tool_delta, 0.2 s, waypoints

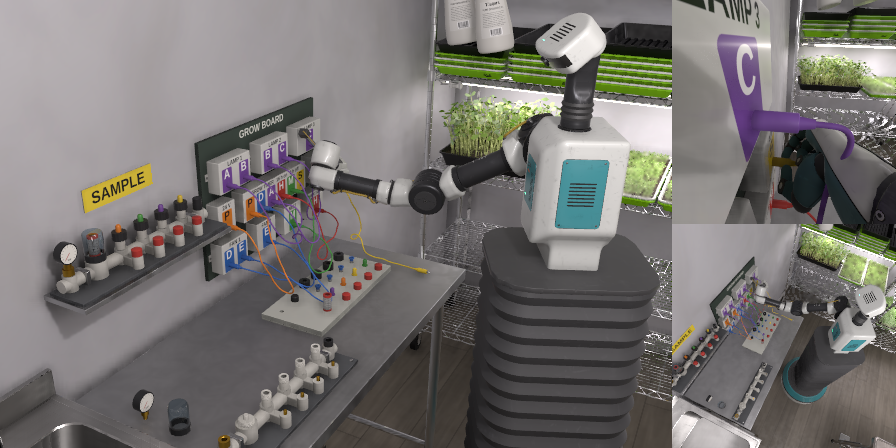R -40 756 2070, -37 80 48, 66 -14 74, 0, tips 12 36 106, 19 56 108, 6 45 62, -10 44 56, -22 42 51. Base. Camera 975, 0 40 92, 100 0 0

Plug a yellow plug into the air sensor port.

R508498499502502498500t509522486i505477480m500500500r500500499l500500500 B500500500
